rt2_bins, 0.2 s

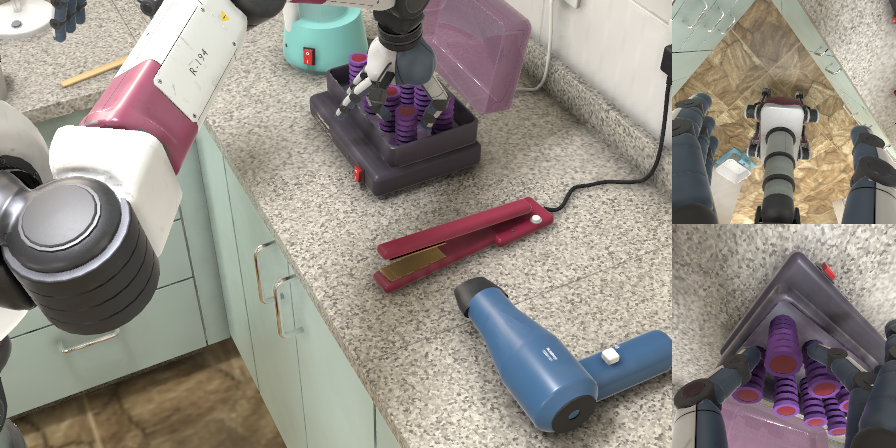R 710 -304 968, 17 0 -98, 1 100 0, 45, tips 0 -32 145, 23 93 137, 0 30 146, -23 93 137. L 508 14 1172, 0 0 -100, 0 -100 0, 126, tips 0 76 145, 23 -74 147, 0 -74 147, -23 -74 147. Camera -372 -635 1771, 69 29 -67, 35 -94 -4

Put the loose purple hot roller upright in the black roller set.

0 128 128 129 128 128 128 161 128 128 128 128 131 126 128 128 128 128 131 126 128 128 128 128 128 128 0 128 128 128 128 128 128 128 128 128 128 128 128
